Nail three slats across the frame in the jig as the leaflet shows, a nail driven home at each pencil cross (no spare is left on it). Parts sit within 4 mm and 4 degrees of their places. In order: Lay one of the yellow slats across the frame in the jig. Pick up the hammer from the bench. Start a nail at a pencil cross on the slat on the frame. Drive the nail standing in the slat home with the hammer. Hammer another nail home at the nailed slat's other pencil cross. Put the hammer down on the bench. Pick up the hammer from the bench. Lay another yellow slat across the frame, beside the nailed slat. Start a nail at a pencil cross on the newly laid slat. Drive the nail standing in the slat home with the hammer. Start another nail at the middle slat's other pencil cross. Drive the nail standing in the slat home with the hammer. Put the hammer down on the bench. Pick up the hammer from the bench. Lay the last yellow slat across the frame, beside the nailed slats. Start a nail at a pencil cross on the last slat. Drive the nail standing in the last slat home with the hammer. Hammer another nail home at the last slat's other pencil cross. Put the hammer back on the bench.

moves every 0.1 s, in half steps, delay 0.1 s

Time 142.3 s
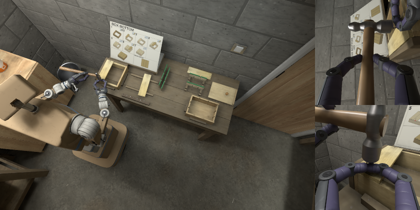C572 R376825414475504597597500525000t500493630i500505631e388816290 L358802415586493551503600508015t500517645i500485646e251815350

L506424493498500481500
hold
hold
hold
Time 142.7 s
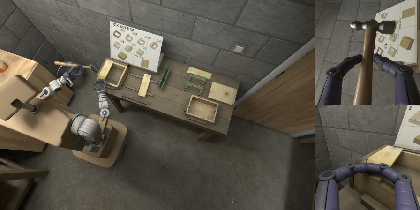C572 R376825414475504597597500525000t500493630i500505631e388816290 L360779414583479552522597505015t500517645i500485646e257816351

hold
L500496498500500500500
L501496496500500502500
hold
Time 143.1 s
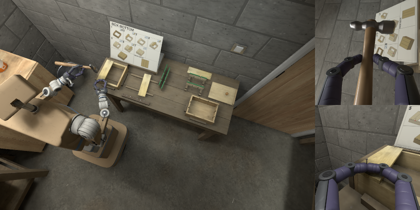C572 R376825414475504597597500525000t500493630i500505631e388816290 L360779414583479552521598505015t500517645i500485646e257816351

hold
hold
L491630504503500533500
L482724506506500555500
